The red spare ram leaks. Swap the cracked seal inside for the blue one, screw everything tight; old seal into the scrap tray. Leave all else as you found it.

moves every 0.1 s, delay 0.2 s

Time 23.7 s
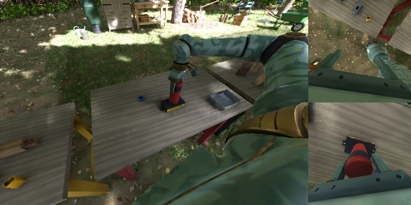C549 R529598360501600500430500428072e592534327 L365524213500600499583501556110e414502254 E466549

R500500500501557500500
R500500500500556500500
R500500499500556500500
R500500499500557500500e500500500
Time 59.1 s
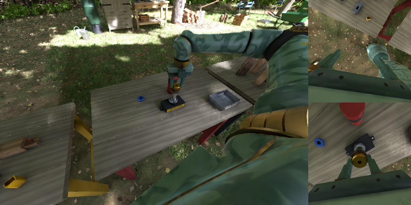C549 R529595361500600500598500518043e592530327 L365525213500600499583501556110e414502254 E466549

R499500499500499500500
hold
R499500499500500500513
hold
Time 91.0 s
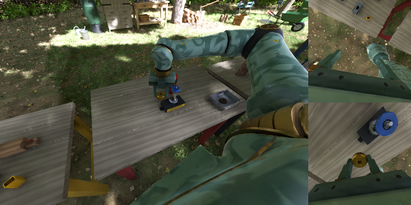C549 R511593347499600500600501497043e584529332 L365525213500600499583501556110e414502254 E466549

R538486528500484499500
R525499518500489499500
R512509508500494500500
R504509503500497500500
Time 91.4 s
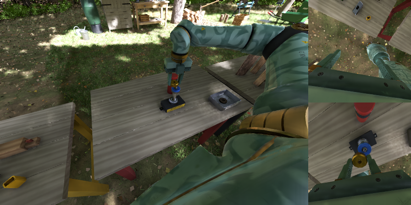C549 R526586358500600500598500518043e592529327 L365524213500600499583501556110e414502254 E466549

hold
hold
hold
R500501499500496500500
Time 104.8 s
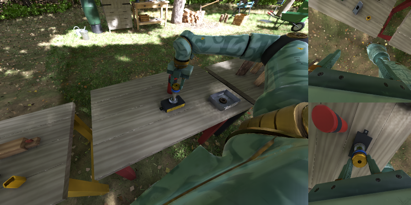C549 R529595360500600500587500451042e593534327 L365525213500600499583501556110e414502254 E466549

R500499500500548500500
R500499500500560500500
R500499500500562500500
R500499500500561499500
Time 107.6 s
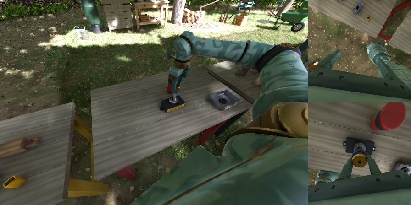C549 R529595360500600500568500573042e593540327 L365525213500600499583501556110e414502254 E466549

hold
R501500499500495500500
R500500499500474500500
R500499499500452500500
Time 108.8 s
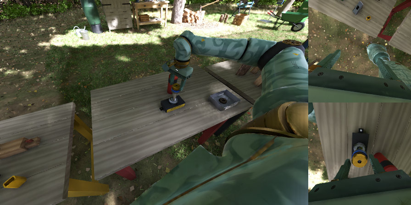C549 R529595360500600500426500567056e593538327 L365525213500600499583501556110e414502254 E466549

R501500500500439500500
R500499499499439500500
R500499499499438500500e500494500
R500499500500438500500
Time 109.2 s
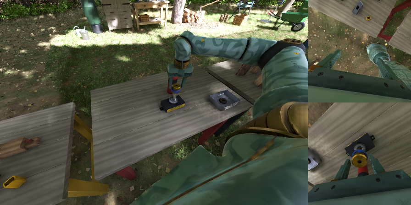C549 R529595360500600500404500473056e593537327 L365525213500600499583501556110e414502254 E466549

R500499500500438501500
R500500499500438501500
R501500499500438500500
R501500500500438500500
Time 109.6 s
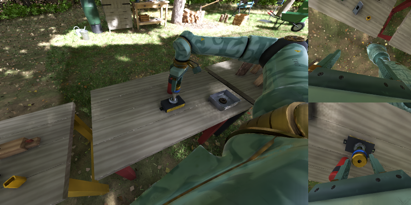C549 R529595360500600500451500413056e593536327 L365525213500600499583501556110e414503254 E466549

R500499500499438500500
R500499500499439500500e500494500
R500499499500439500500
R500499499500442501474
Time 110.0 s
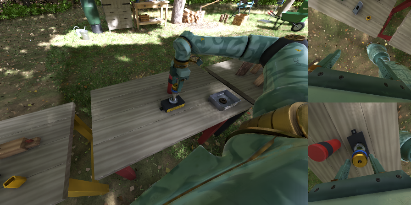C549 R529595360500600500538500408056e593535327 L365525213500600499583501556110e414503254 E466549

R500500499500463500500
R501500500500486500500
hold
R500500501500504500500
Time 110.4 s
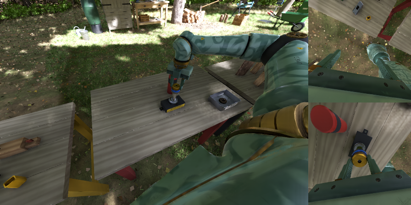C549 R529595360500600500587500450043e593533327 L365525213500600499583501556110e414503254 E466549

R500500501500525500500
R500500501500548500500
R501500500500560500500
R501500500500562500500e500501500
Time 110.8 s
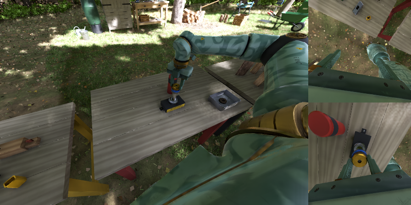C549 R529595360500600500573500432043e593534327 L365525213500600499583501556110e414503254 E466549

R501500500500563499500
R501500500500563499500
R501500500500562499500
R501500500500561499500
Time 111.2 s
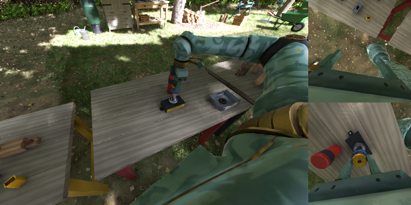C549 R529596361500600500493500400043e593535327 L365525213500600499583501556110e414503254 E466549

R501500500500562499500
R501500499501562500500
R501500499501562500500e500500500
R501500499500561499500
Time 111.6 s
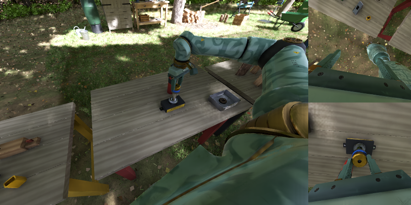C549 R529596361500600500412500453043e593537327 L365525213500600499583501556110e414503254 E466549

R500500499500561499500
R500500499500562499500
R500500499500562499500
R500500499500562499500
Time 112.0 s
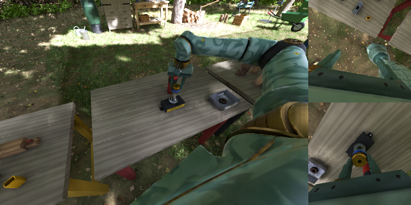C549 R529596361500600500408500539043e593538327 L365525213500600499583501556110e414503254 E466549

R500500499500562499500
R500500499499561500500
R500500500499561500500e499500501
R500500500500562500500
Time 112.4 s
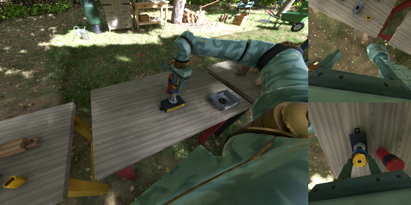C549 R529596360500600501463499593043e593539327 L365525213500600499583501556110e414503254 E466549

R499500500500562500500
R499500500500558500500
R500500500500537500500
R500500500500514500500
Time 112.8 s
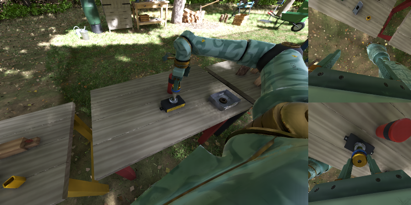C549 R529595360500600500557500582043e593540327 L365524213500600499583501556110e414502254 E466549

hold
hold
R499500501500500500513
hold
hold
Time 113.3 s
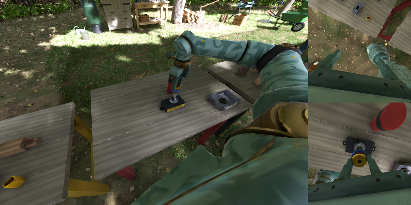C549 R529595360500600500566500575043e594540327 L365524213500600499583501556110e414502254 E466549

hold
R501499499500496500500
R501499499500476500500
R500499499500454500500
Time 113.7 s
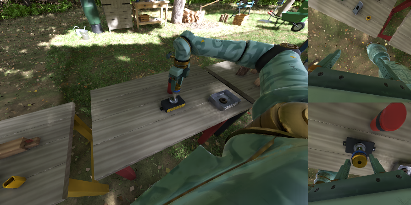C549 R529595360500600500566500575056e593540327 L365524213500600499583501556110e414502254 E466549

R500500499500443501500
R500500500500440501500e501494499
R501499500500440500500
R500499500500440500500
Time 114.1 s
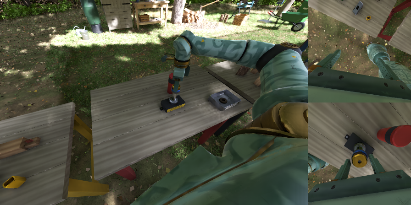C549 R529595360500600500518500598056e594540327 L365524213500600499583501556110e414502254 E466549

R500500499500440500500
R500500500500440500500
R500499499500441500500
R500499499500441500500
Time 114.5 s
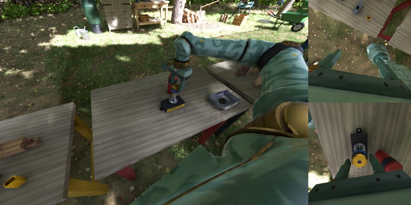C549 R529596360500600500436500577056e593539327 L365525213500600499583501556110e414503254 E466549

R500499500500440500500
R500500500500440500500e500494500
R500500500500440500500
R500499499500440501500
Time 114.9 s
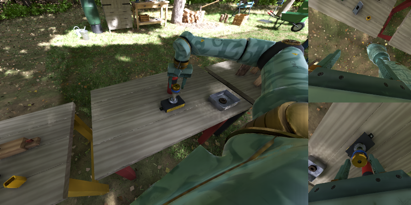C549 R529596360500600500400500501056e593538327 L365525213500600499583501556110e414503254 E466549

R501499499500440501500
R501500499500441500500
R500500500499441500500
R500499500499440500500
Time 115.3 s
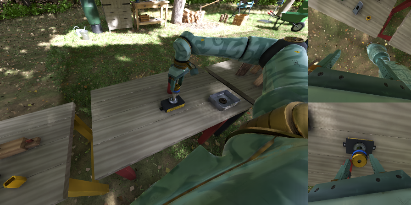C549 R529596360500600500443500418056e593536327 L365525213500600499583501556110e414503254 E466549

R500499500500440500500
R500500499500441500500e500494500
R500500499500441500500
R500499500500440501500
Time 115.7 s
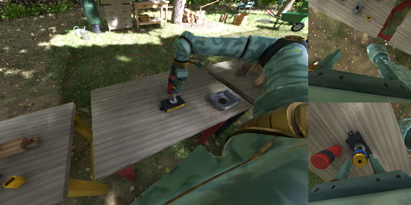C549 R529596360500600500526500403056e593535327 L365525213500600499583501556110e414503254 E466549

R501499499499440500500
R501499500500440500500
R500499500500440500500
R500500500500444500474
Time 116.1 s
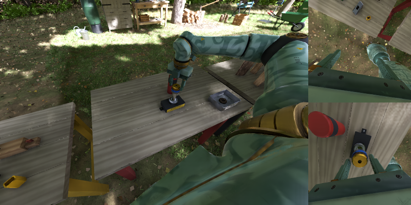C549 R529596360500600500585500448056e593534327 L365525213500600499583501556110e414503254 E466549

R500500500500465500500
R500500500500486500500
hold
hold
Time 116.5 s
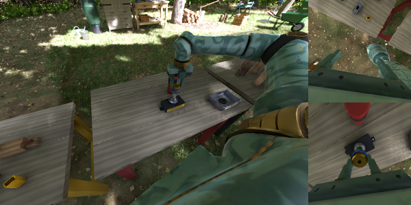C549 R529596361500600500598500518043e593533327 L365525213500600499583501556110e414503254 E466549

hold
R500500500500525500500e499498501
R500500500500549500500
R500500500500559500500
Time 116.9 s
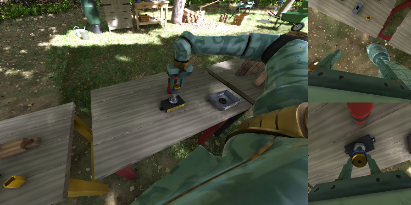C549 R529596361500600500598500517043e593533327 L365525213500600499583501556110e414503254 E466549

R500500500500560500500
R500500500500560500500
R500500500500560500500
R500500500500560500500e500500500
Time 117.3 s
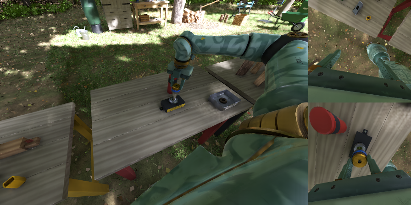C549 R529595360500600500578500437043e593533327 L365524213500600499583501556110e414502254 E466549

R500500500500560500500
R500500500500560499500
R500500500500561499500
R500500500500561500500
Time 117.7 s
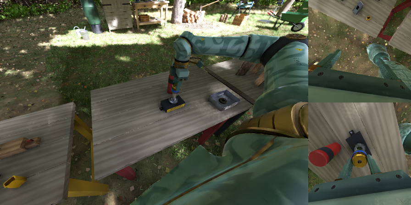C549 R529596360500600500492500400043e593535327 L365525213500600499583501556110e414503254 E466549

R500500500501560500500
R500500500501560500500
R500500500501560499500
R500500500500560499500e499501501
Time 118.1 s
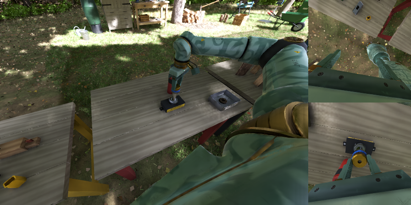C549 R529596360500600500425500434043e593536327 L365525213500600499583501556110e414503254 E466549

R500500500500560499500
R500500500500560499500
R500500500500560499500
R500500500500560499500
